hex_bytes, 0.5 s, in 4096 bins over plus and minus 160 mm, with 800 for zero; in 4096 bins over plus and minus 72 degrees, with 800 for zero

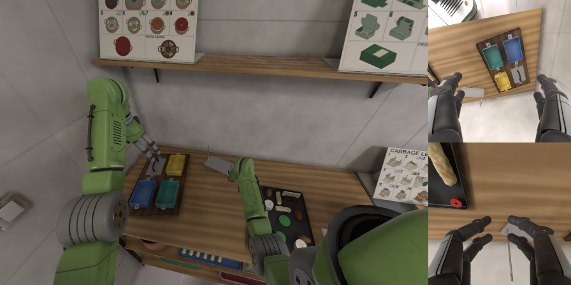R 134 737 561, 3 89 45, -100 0 6, 28, tips 18 -21 147, 18 22 146, -18 22 146, -18 -22 146. L -290 424 456, -3 98 17, -92 -9 37, 126, tips 18 74 147, 18 -74 147, -18 -74 147, -18 74 147. Base. Camera 1689, 0 65 76, 100 0 0

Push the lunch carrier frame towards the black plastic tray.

65392ABD17F57FD7E0C748008008008008008008008008008008008007F3801807800800800000800800800800800800800800800800800800800800800
